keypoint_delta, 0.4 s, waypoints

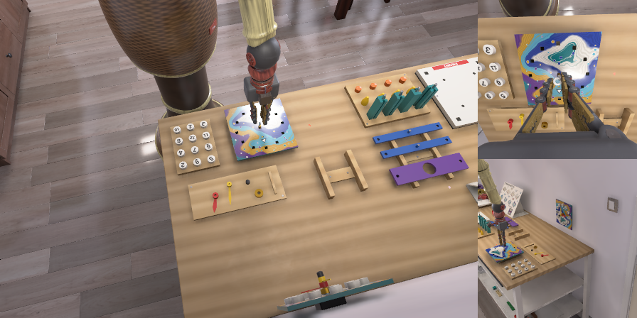R 47 793 548, 0 100 0, 97 0 25, 17. Base. Camera 884, -2 89 45, 100 3 0

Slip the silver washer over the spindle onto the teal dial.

R504519501507499502492499498 B500500500
